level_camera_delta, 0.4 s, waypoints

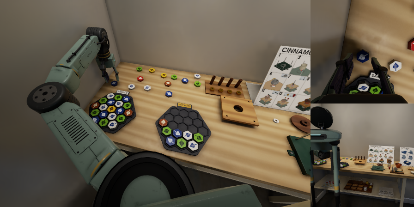R -264 488 581, 0 100 0, 100 0 4, 50. Base. Head -10 52. Camera 541, 0 79 62, 100 0 0

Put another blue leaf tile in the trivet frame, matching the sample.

R502528501500499500500 B500500500
